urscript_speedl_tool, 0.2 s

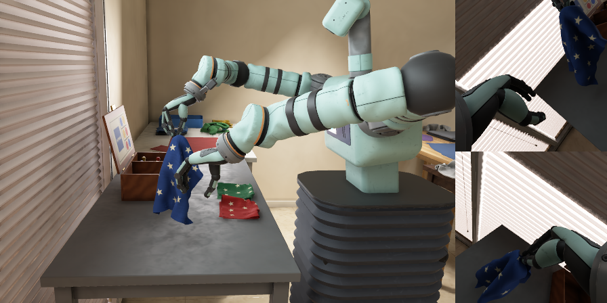R -137 187 950, 2 97 -26, -100 0 -9, 0, tips 12 32 105, 17 41 105, 3 42 104. L -58 263 728, -18 97 15, 96 20 -17, 35, tips 13 -16 104, 18 -63 105, 4 -63 106. Base. Camera 478, 1 24 97, 100 -3 0

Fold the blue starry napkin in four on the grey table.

speedl(in_tool([0.025, -0.010, -0.004, 0.01, -0.05, 0.04]), a=5) # right
rq_move(255) # right
set_thumb([0.000, 0.000, 0.000]) # right
set_index([0.000, 0.000, 0.000]) # right
set_middle([0.000, 0.000, 0.000]) # right
speedl(in_tool([-0.026, 0.027, -0.005, 0.03, 0.04, 0.03]), a=5) # left
rq_move(143) # left
set_thumb([0.000, 0.000, 0.000]) # left
set_index([0.000, 0.000, 0.000]) # left
set_middle([0.000, 0.000, 0.000]) # left
set_base([0.000, 0.000, 0.00])
